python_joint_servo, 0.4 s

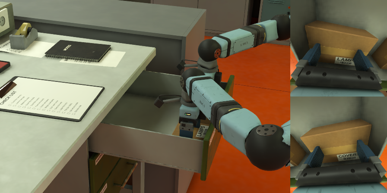R joints 72 20 -80 83 -108 91 -119, 644 -72 81, 0 0 -100, 0 -100 0, 94. L joints 74 33 -83 89 76 -88 55, 639 182 81, 0 0 -100, 0 -100 0, 93. Torso joints 145. Camera 381 1433 855, 27 -85 -46, -95 -31 1
right.servo_j([1.251, 0.352, -1.391, 1.440, -1.878, 1.595, -2.082])
right.gripper.move(0.094)
left.servo_j([1.284, 0.583, -1.445, 1.561, 1.333, -1.536, 0.967])
left.gripper.move(0.093)
torso.move(0.145)

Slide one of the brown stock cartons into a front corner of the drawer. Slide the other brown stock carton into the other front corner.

right.servo_j([1.312, 0.365, -1.359, 1.478, -1.825, 1.661, -2.061])
left.servo_j([1.352, 0.599, -1.421, 1.594, 1.393, -1.602, 0.983])
